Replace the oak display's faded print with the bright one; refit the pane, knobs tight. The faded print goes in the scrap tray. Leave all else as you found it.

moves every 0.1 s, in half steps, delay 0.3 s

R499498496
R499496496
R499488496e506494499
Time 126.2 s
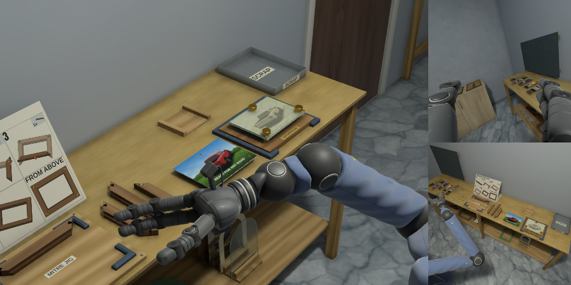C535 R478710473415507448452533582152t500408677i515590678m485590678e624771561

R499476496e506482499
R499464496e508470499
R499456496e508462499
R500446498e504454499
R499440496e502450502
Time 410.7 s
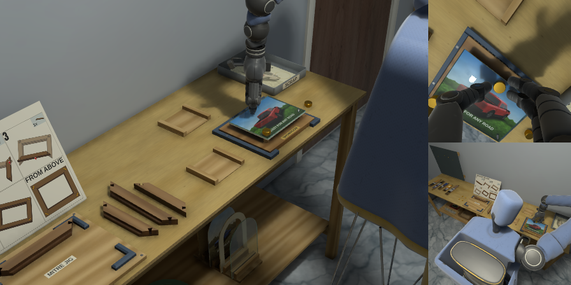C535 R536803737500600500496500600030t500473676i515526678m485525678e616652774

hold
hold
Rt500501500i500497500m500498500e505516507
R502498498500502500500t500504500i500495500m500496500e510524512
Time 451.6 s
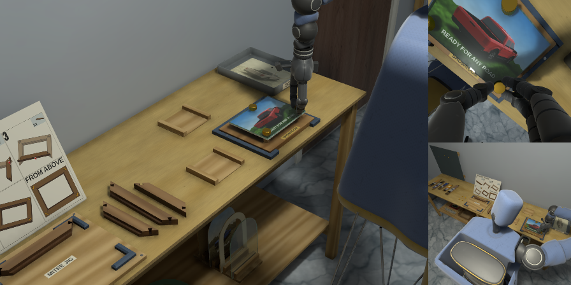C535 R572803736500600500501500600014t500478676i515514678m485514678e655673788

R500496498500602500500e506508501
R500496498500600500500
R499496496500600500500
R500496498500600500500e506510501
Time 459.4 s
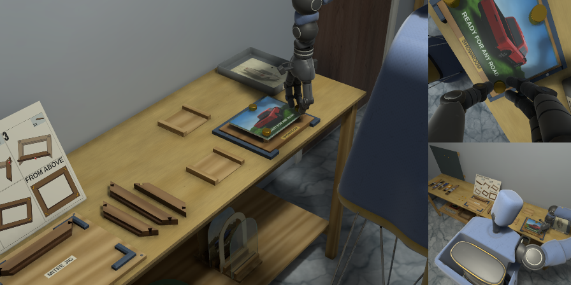C535 R572803736500600500464500593022t500476677i515521678m485521678e655672788

R500496498500502500500i500498500m500495500
R499498496500504500500m500499500
Rt500509497i500494498m500495498
R501498496500508500500t500515495i500490496m500491496
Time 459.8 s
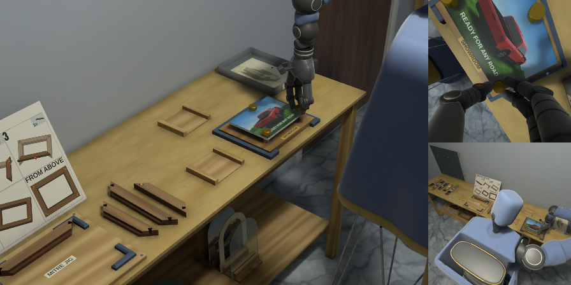C535 R572803736500600500465500594018t500476677i515516679m485516678e656673788

R502496498500540500500i500489495m500489495
R500496498500576500500t500514495i500489496e506506501
R500496498500594500500t500514495i500489496m500489496
R500496498502598500500t500516494i500488495m500488495
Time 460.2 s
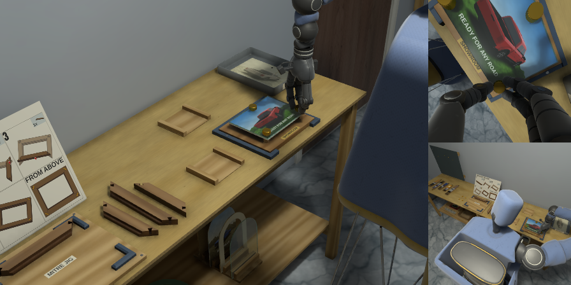C535 R572803736500600499468500595015t500477677i515515678m485515678e656673788

R500496498502598500500t500519492i500486494m500486494e509510505
R500496498500598500500m500485494
R500496498500598500500e509508503
R500496498500598500500
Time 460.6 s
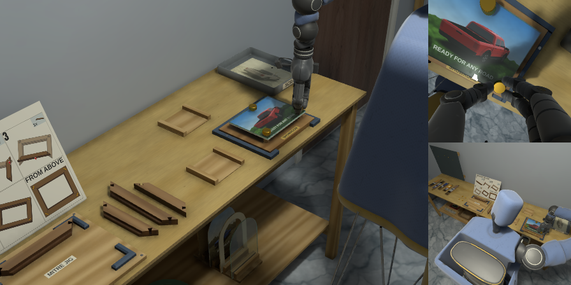C535 R572803736500600500529500596014t500478677i515514678m485514678e656674788

R500496498500598500500e506506501
R500496498500598502500
R500496498502598502500
R500496498502598500500e507508503
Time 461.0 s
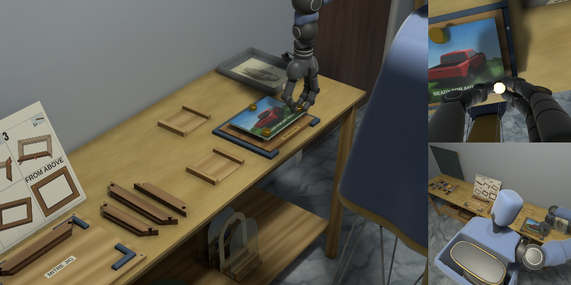C535 R572803736500600499585500553013t500478676i515514678m485514678e656676788

R500496498500598500500
R500496498500598500500e506508501
R500496498500598500500
R500496498500598500500e506506501
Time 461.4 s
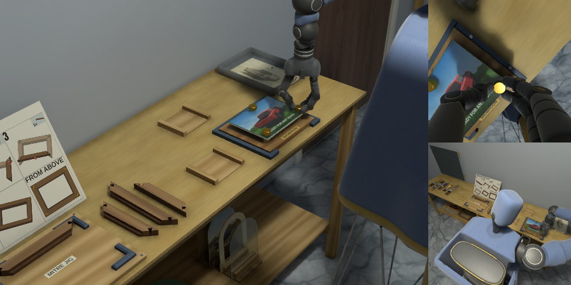C535 R572803736500600500599500485013t500478676i515514678m485514678e657677789

R500496498500598502500
R500496498502598500500e507508503
R500496498502598500500
R500496498500596500500e506506501
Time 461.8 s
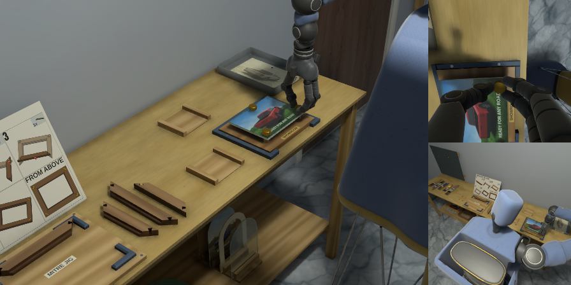C535 R572803736500600500565500424013t500478676i515514678m485514678e657678789

R500496498500598502500
R500496498500598500500e506506501
R500496498500598500500
R500496498502598500500
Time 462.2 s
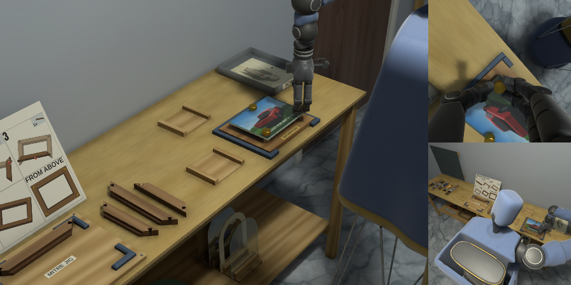C535 R572803736500600500509500400013t500478676i515514678m485514678e657680789

R500496498502598500500e504506501
R500496498500598500500
R500496498500598500500e511506502
R500496498500598500500
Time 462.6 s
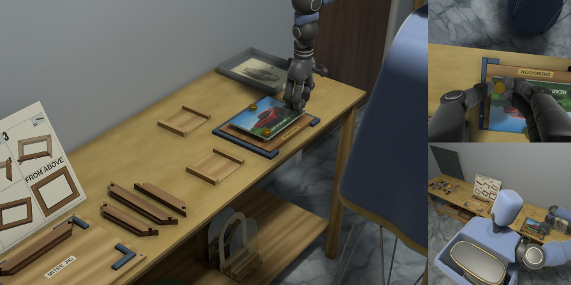C535 R572803736500600500441500419013t500479676i515514678m485514678e658681789

R500496498502598500500e507506503
R502496498500598500500
R500496498500598500500e506506501
R500496498500596500500
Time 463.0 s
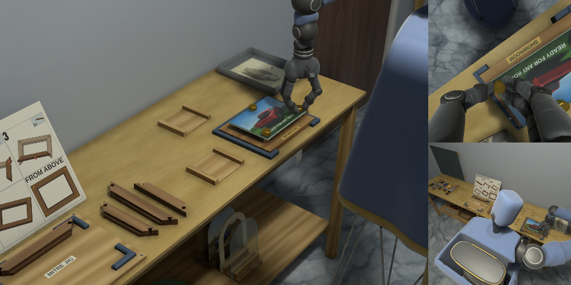C535 R572803736500600500401500485013t500478676i515514678m485514678e658682789

R500496500502568500500i500488495m500483493
hold
Ri500492497m500481492
R502496500500502500500
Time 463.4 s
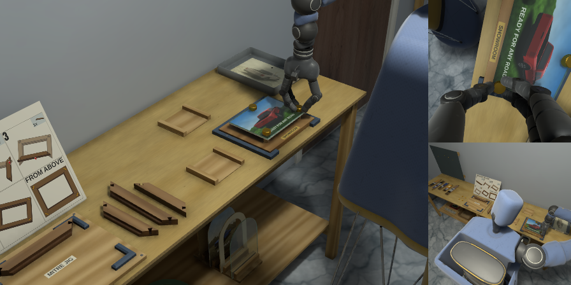C535 R572803736500600499411500545012t500478676i515511677m485515678e658683790

hold
hold
R502496500500500500500t500516494i500493497m500484493
R502496500500498500500t500507498i500497499m500493498
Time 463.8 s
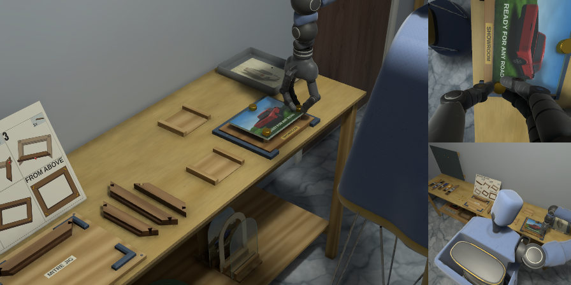C535 R572803736500600500422500563012t500478676i515510677m485515678e658684790

Rt500499500i500501500m500501500
R502492502502496500500t500498500i500502500m500502500e502490498
R504474501t500497500i500503500m500503500e503458493
R504448499500492500500t500497500i500504500m500504500e510442490
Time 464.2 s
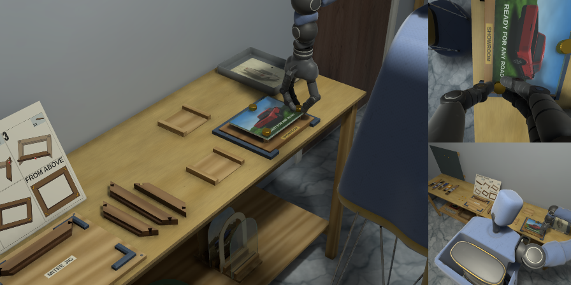C535 R572803736500600499422500562013t500478676i515510677m485516679e658684790

R501428496500466500500t500490500i500515500m500512500e517446491
R495422493502438500500t500483500i500523500m500519499e508452490
R482426489508426501500t500477500i500529500m500524499e483452487
R464432482516424501500t500479500i500525500m500523500e459450487
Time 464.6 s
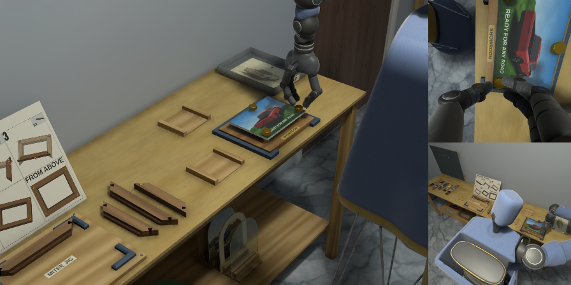C535 R572796736500600500418500558021t500474677i515515678m485520679e659677789

R451440476523424504500t500488500m500515500e438452483
R444448471527424505500t500496500e432452482
R442450472528424507500e439454478
R442450472528426507500
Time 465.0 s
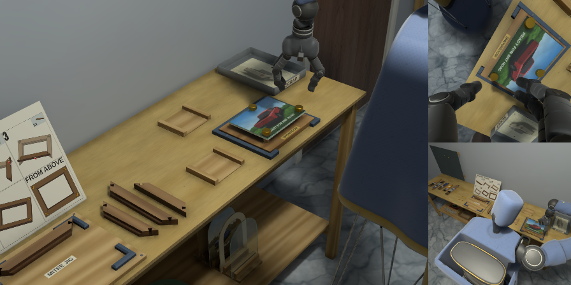C535 R567781734497600507400496508074t500449677i515545678m485546678e655666786

R442448472528426509500
R442450472528426509500
R443452474528428509500e486480490
R445454475528432507500e497480494
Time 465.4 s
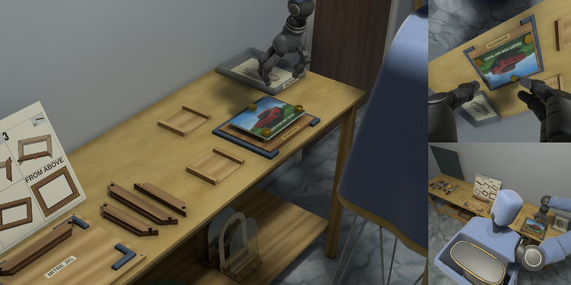C535 R556773730486597521409495460080t500448677i515550678m485550678e642655782

R456460479521442506500e512468488
R469470483515456505500e521470490
R480478489511472504500e520486498
R488488492507484503500e516506507
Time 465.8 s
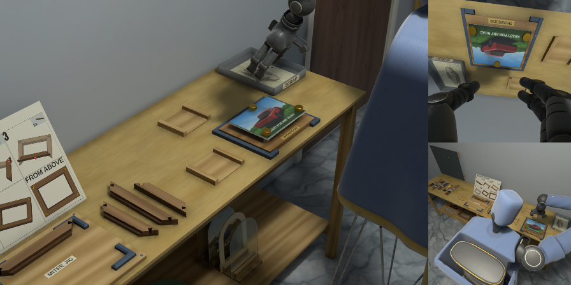C535 R542762725465590527446505416080t500448677i515550678m485550678e636649779

R491494495503490504500e517510507
R495494495502494502500e514508508
hold
R499496494500498500500
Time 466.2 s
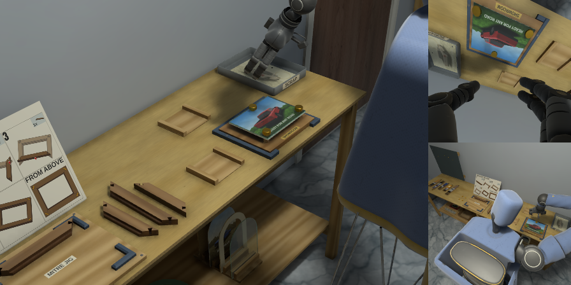C535 R538758723458587526463510408080t500448677i515550678m485550678e637644777

hold
hold
hold
hold
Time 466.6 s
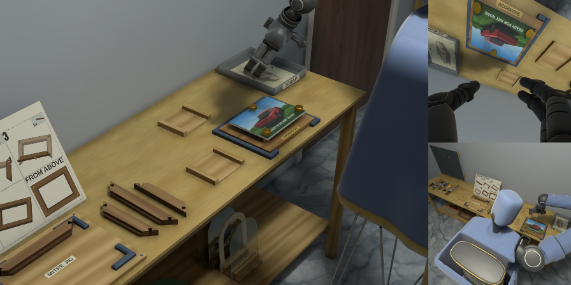C535 R537758723457587525465510407080t500448677i515550678m485550678e638644777

hold
hold
hold
hold
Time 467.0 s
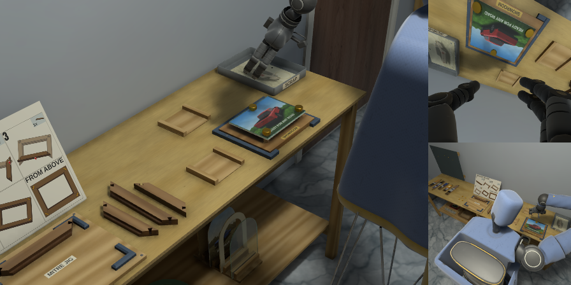C535 R537758723457587525465510407080t500448677i515550678m485550678e638644777

hold
hold
hold
hold
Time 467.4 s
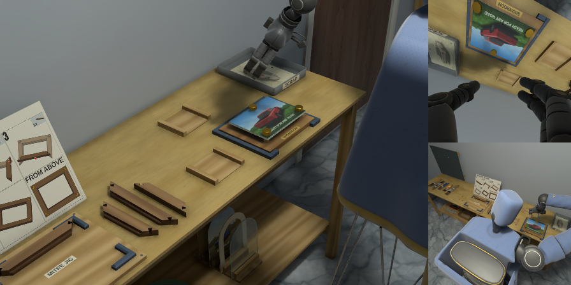C535 R537758723457587525465510407080t500448677i515550678m485550678e638644777

done
